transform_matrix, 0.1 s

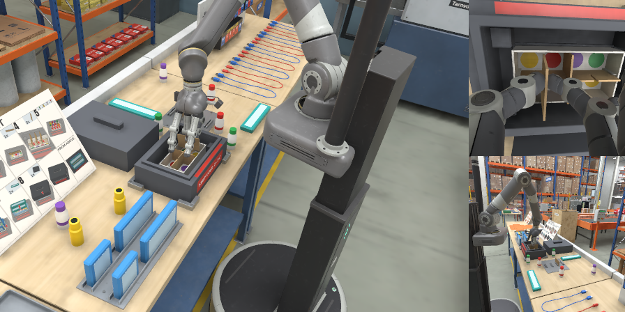R 393 190 123, -14 7 -99, -21 97 10, 0, tips 0 -13 175, 30 101 174, 0 8 178, -30 94 176. Base. Camera -308 1117 965, 39 -69 -61, -81 -57 12
matrix: -0.969 -0.207 -0.138 0.393 -0.218 0.973 0.073 0.190 0.119 0.101 -0.988 0.123; gripper: 0.000; thumb: 0.000 -0.013 0.175; index: 0.030 0.101 0.174; middle: 0.000 0.008 0.178; ring: -0.030 0.094 0.176
base: 0.000 0.000 0.000

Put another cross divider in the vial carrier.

matrix: -0.971 -0.209 -0.120 0.392 -0.219 0.972 0.080 0.190 0.100 0.104 -0.990 0.118; thumb: 0.000 -0.005 0.172; index: 0.030 0.107 0.170; middle: 0.000 -0.006 0.172
